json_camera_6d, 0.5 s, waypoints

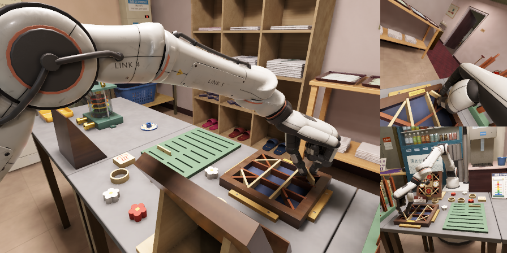R 326 116 616, 18 90 39, 98 -13 -15, 0, tips 22 53 177, 23 79 178, 9 64 89, -14 61 80, -31 59 73. Base. Camera 416, -2 -92 -40
{"arm": {"position": [0.326, 0.116, 0.616], "rotation": [0.084, -0.411, 0.908, 0.980, -0.131, -0.150], "gripper": 0.000, "thumb": [0.022, 0.053, 0.177], "index": [0.023, 0.079, 0.178], "middle": [0.009, 0.064, 0.089], "ring": [-0.014, 0.061, 0.080], "little": [-0.031, 0.059, 0.073]}, "base": [0.000, 0.000, 0.000]}

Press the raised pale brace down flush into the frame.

{"arm": {"position": [0.321, 0.097, 0.609], "rotation": [0.084, -0.406, 0.910, 0.990, -0.066, -0.121], "gripper": 0.001, "thumb": [0.022, 0.050, 0.177], "index": [0.023, 0.082, 0.178], "middle": [0.009, 0.062, 0.102], "ring": [-0.014, 0.058, 0.087], "little": [-0.031, 0.057, 0.079]}, "base": [0.000, 0.000, 0.000]}
